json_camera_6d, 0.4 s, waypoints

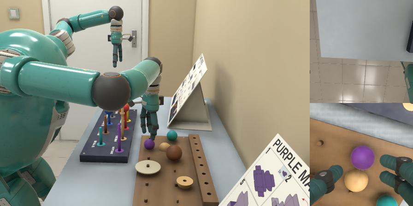R -18 104 1063, -3 95 32, -32 -31 90, 45, tips 0 -32 145, 12 31 147, -12 31 147. L -193 -211 1516, -3 95 32, -1 32 -95, 126, tips 0 75 145, 12 -74 147, -12 -74 147. Base. Camera 508, 3 -95 -32
{"right": {"position": [-0.018, 0.104, 1.063], "rotation": [-0.947, 0.077, -0.313, -0.321, -0.308, 0.896], "gripper": 0.045, "thumb": [0.000, -0.032, 0.145], "index": [0.012, 0.031, 0.147], "middle": [-0.012, 0.031, 0.147]}, "left": {"position": [-0.193, -0.211, 1.516], "rotation": [1.000, 0.027, 0.001, -0.008, 0.320, -0.947], "gripper": 0.126, "thumb": [0.000, 0.075, 0.145], "index": [0.012, -0.074, 0.147], "middle": [-0.012, -0.074, 0.147]}, "base": [0.000, 0.000, 0.000]}

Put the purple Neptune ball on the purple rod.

{"right": {"position": [-0.019, 0.145, 1.078], "rotation": [-0.947, 0.086, -0.309, -0.321, -0.305, 0.897], "gripper": 0.046, "thumb": [0.000, -0.031, 0.145], "index": [0.012, 0.031, 0.147], "middle": [-0.012, 0.031, 0.146]}, "left": {"position": [-0.193, -0.211, 1.516], "rotation": [1.000, 0.027, 0.001, -0.008, 0.320, -0.947], "gripper": 0.126, "thumb": [0.000, 0.075, 0.145], "index": [0.012, -0.074, 0.147], "middle": [-0.012, -0.074, 0.147]}, "base": [0.000, 0.000, 0.000]}
